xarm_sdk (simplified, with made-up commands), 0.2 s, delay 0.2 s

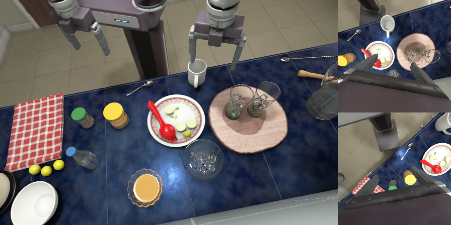R 338 65 281, 0 0 -100, 0 100 0, 110. L 316 487 300, 0 0 -100, 0 100 0, 110. Camera 729 520 756, -41 -21 -89, -30 95 -9
right.set_servo_cartesian([338.4, 64.8, 281.4, -179.9, -0.1, 180.0])
right.set_gripper_position(850)
left.set_servo_cartesian([316.2, 486.5, 299.9, -179.9, -0.1, 180.0])
left.set_gripper_position(850)

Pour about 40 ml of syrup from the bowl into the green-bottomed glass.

right.set_servo_cartesian([338.0, 64.9, 243.5, -179.9, 0.0, 180.0])
left.set_servo_cartesian([316.6, 486.7, 261.8, -179.9, 0.0, 180.0])
